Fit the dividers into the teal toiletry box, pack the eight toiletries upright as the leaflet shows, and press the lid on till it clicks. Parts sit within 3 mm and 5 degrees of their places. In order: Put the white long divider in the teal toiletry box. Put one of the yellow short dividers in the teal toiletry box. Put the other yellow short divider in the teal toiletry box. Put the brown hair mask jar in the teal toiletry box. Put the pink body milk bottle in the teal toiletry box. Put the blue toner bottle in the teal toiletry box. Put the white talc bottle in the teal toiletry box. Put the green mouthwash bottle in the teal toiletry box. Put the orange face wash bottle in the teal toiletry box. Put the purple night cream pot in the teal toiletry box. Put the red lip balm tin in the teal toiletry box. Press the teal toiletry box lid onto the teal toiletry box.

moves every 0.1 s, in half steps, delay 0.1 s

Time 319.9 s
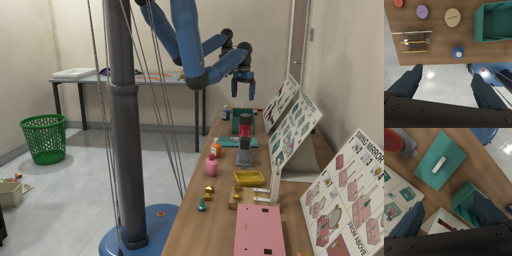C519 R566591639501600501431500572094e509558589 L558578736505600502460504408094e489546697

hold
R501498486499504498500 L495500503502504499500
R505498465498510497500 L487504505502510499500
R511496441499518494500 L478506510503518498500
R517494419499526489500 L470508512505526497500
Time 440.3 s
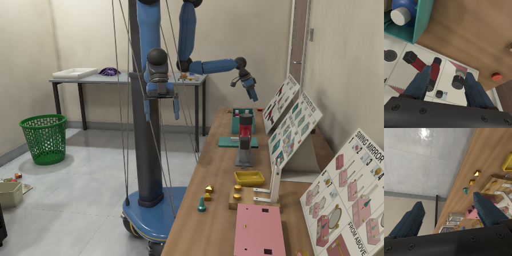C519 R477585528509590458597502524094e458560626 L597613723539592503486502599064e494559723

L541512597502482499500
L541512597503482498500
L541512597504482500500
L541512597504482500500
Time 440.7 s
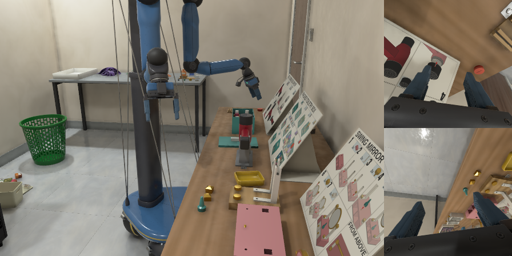C519 R477585528509590458597502524094e458560626 L606615744539592509473502596064e505560722

L539516598503484498500
L538520596502484499500
L535528583502484499500
L530536570503486498500
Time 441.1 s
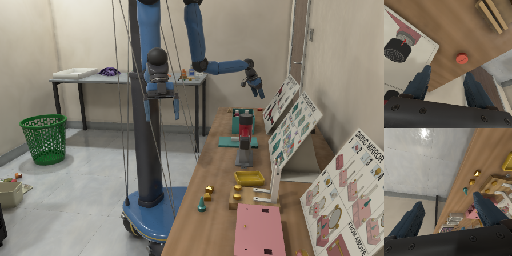C519 R477585528509590458597502524094e458560626 L614619765538591515462501592064e518559727

L517540543
L507538517502496499500
L502524503
hold
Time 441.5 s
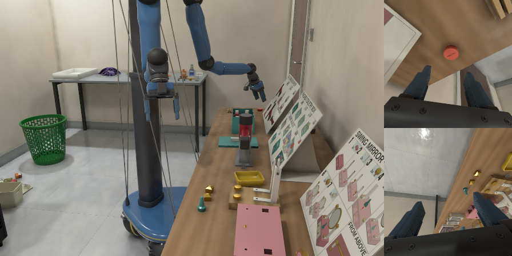C519 R478585528509590457597502524094e458560626 L619628775537591519455500589064e526557732

hold
hold
L497522499
L496542500
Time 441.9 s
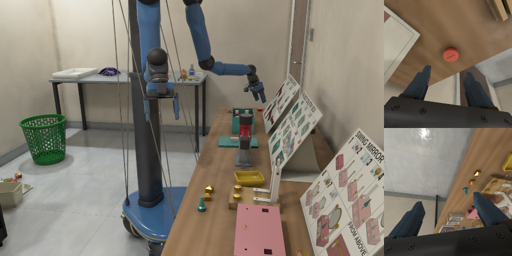C519 R477585528509590457597502524094e458560626 L619628775538591519455500589064e526557732

L496552500
L497550499499500498500
L497542499
L498528501
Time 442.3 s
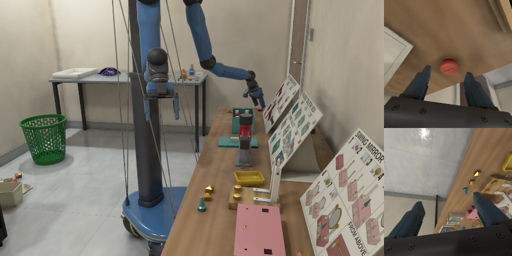C519 R477585528509590458597502524094e458560626 L618639775538591519455500589064e528557733

L500514500
hold
hold
L500498500500500500460
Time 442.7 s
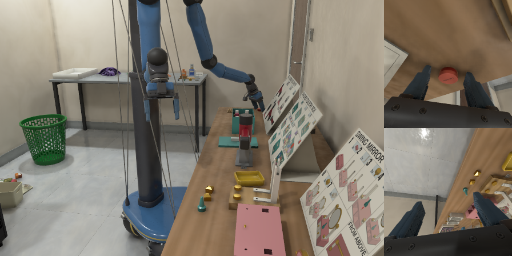C519 R477585528509590457597502524094e458560626 L618643775538591519455500589064e530556733

L500500500500500500460
L500500500500500500460
hold
L500498500500500500460
L498498501500500500460
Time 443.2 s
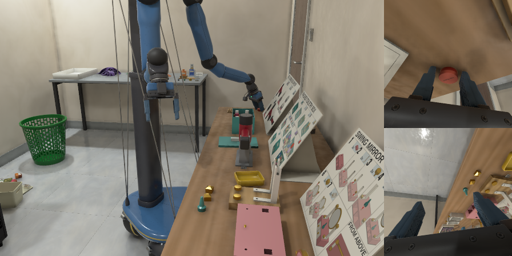C519 R477585528509590457597502524094e458560626 L618643775538591519455500589040e530556733

L498500501500500500465
L500500500
hold
hold
L500480500
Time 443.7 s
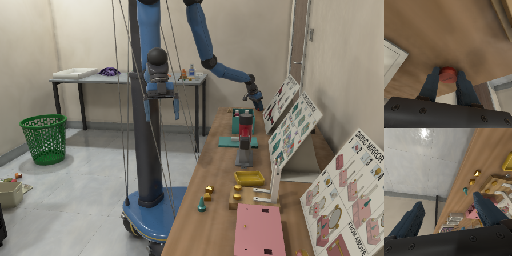C519 R477585528509590457597502524094e458560626 L618643775538591519455500589034e529556733

L499460498500502500500
L493446483501506502500
L484440463499512503500
L476448438500520504500
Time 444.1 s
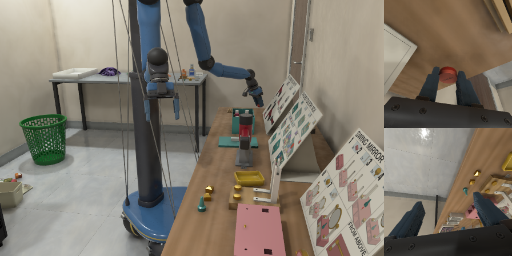C519 R477585528509590457597502524094e458560626 L617633773538591518458500591034e525557731

L470460418500526504500
L464468408500528504500
L462472404500530504500
L462476404499532503500
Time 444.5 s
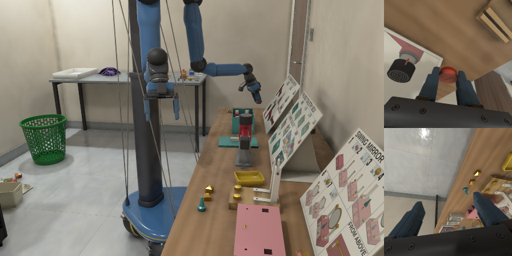C519 R477585528509590457597502524094e458560626 L610624755538592511476498597034e514560725

L462476404499532503500
L462476404499532503500
L464476403498534501500
L464476403498532501500
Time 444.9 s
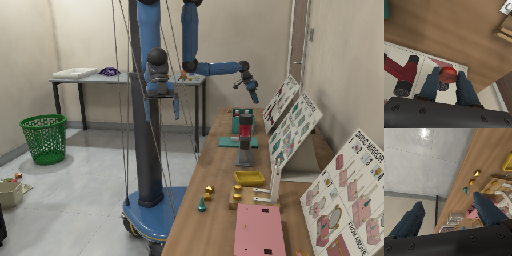C519 R477585528509590457597502524094e458560626 L602619734538593503500497600034e502560722

L461476402497532502500
L461478402497534502500
L461478402497534499500
L461478402496532497500
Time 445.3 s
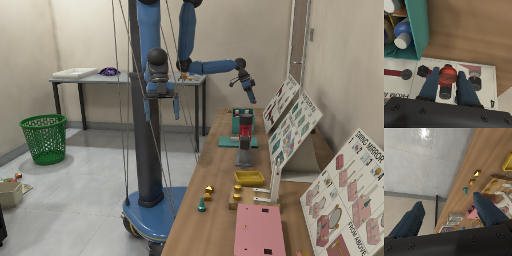C519 R477585528509590457597502524094e458560626 L593613713537593493524498597034e493559723

L461480402495532498500
L460484401495534498500
L463488402496534497500
L465500409495530496500
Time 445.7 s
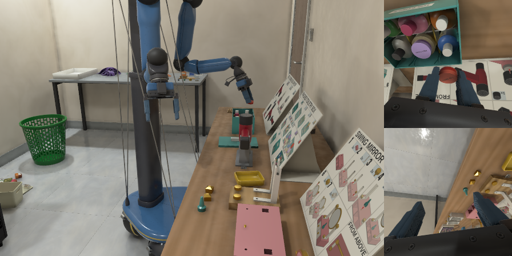C519 R477585528509590457597502524094e458560626 L584609689535592481550499587034e489558729

L468516424494526497500
L481530453497516499500
L491536480498508501500
L496524493
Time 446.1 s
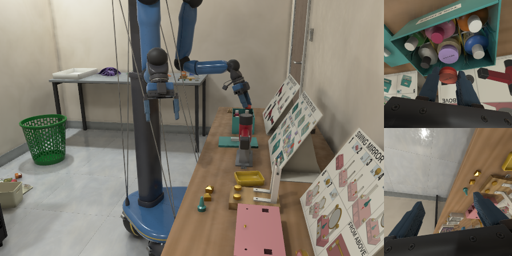C519 R477585528509590458597502524094e458560626 L580613678534591475560500580034e490558732

L499508498
hold
hold
L501514502
L501528502
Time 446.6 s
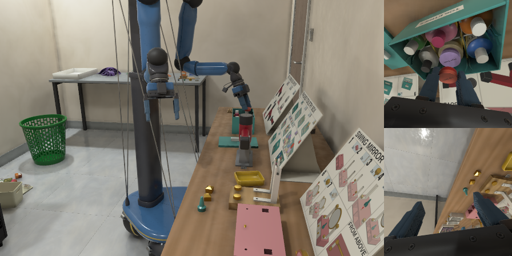C519 R477585528509590457597502524094e458560626 L579615678533591474561501579034e490558732

L501530502499500498500
L500528500
L500522500
L500514500
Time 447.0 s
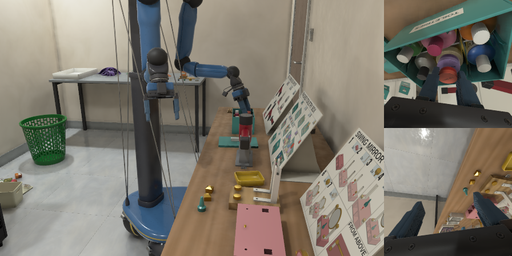C519 R477585528509590457597502524094e458560626 L580622678534590473561501579034e490558731

hold
L500502500
hold
hold
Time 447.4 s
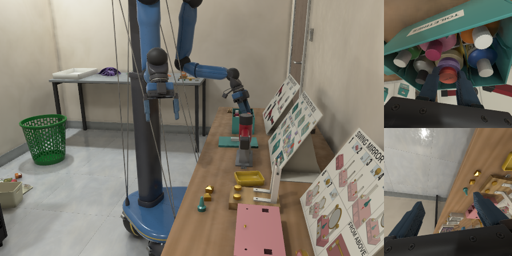C519 R477585528509590457597502524094e458560626 L580623678534590473561501579034e490558731

L500502500500500500510
L500502500500500500508
hold
hold
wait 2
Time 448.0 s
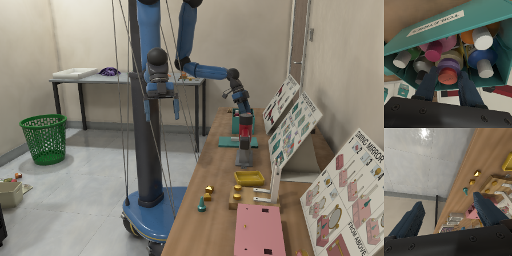C519 R477585528509590458597502524094e458560626 L580624678534590473561501579042e490558731

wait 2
L498478501
L500456500501500502503
L497444495501498502500
L494440481500494504500
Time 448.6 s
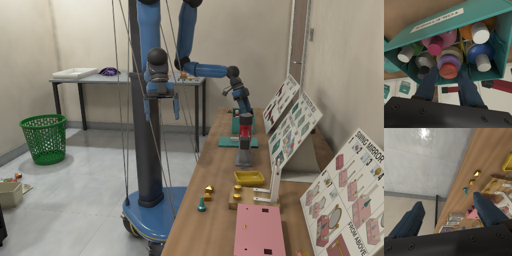C519 R477585528509590457597502524094e458560626 L580619678533590474561501579042e490558731

L481456451502486512500
L473478419505480520500
L468494403506476522500
L464504399507472524500
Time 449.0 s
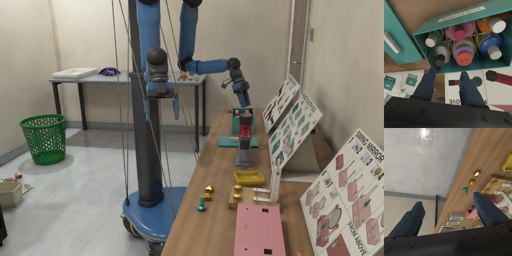C519 R477584528509590457597502524094e458560626 L576610668528593478552504585045e497559730

L465510401507472524500
L465510401508472523500
L464512403511472524500
L463516406511474524500
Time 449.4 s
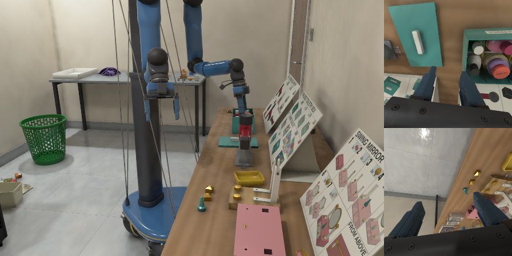C519 R478585528509590457597502524094e458560626 L568611646516598489532506595045e511560716

L468526415511476519500
L473534428511480515500
L484540456506488510500
L495540482500494504500
